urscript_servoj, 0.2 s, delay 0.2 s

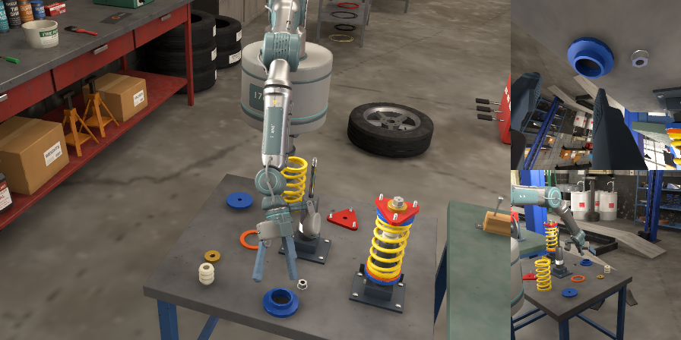R joints -23 89 53 -79 -17 61, 766 393 86, 47 51 -72, -74 68 0, 80. Torso joints 343. Base. Camera 1631 729 972, -76 -39 -53, -48 88 3
servoj([-0.4071, 1.5525, 0.9177, -1.3828, -0.2894, 1.0612])
rq_move(28)
set_torso([0.343])
set_base([0.000, 0.000, 0.0000])

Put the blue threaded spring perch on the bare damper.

servoj([-0.4315, 1.5476, 0.9412, -1.2826, -0.2471, 1.0082])
